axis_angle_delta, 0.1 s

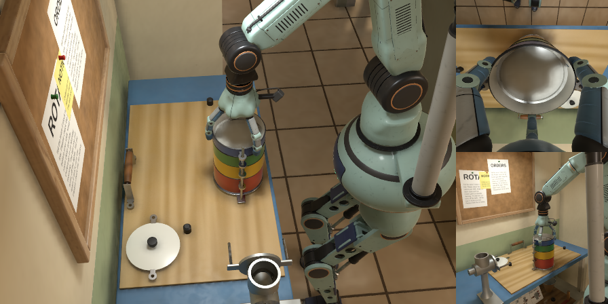R 351 116 185, -1 0 -100, 37 93 0, 125, tips 0 -70 148, 61 35 148, -61 36 148. Base. Camera 334 947 1095, 3 -64 -76, -100 -5 0

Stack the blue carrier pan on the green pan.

position: 0.0 0.0 -0.3; rotation: 0.33 -0.94 0.09 0.1; gripper: 11.0; thumb: 0.0 1.4 0.2; index: -2.2 -1.2 0.3; middle: 2.1 -1.3 0.2
base: 0.0 0.0 0.0
